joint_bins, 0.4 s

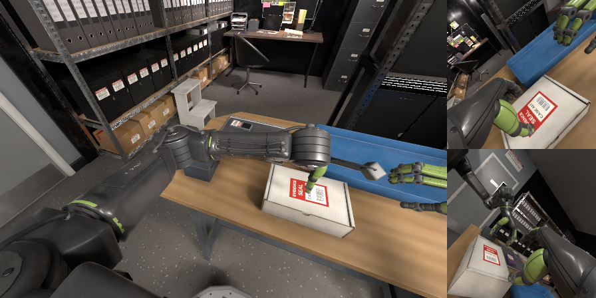R joints 26 62 -14 83 144 -75 -79, 463 -301 188, 22 71 -67, 16 66 74, 70, tips 15 4 124, 21 89 125, 4 89 125, -13 90 122, -28 91 108. L joints 77 8 -75 101 42 -86 73, 471 -113 151, 3 -14 -99, -96 27 -7, 71, tips 15 -4 124, 21 -89 126, 4 -90 126, -13 -90 122, -27 -92 108. Torso joints 333. Base. Head 20 43. Camera 100 25 547, 69 25 -68, 34 -94 0

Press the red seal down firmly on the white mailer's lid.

116 131 140 136 129 129 131 186 128 128 128 128 128 128 128 128 128 128 128 128 128 128 128 118 188 138 190 107 129 119 188 128 128 128 128 128 128 128 128 128 128 128 128 128 128 128 128 128 128 128 128 128
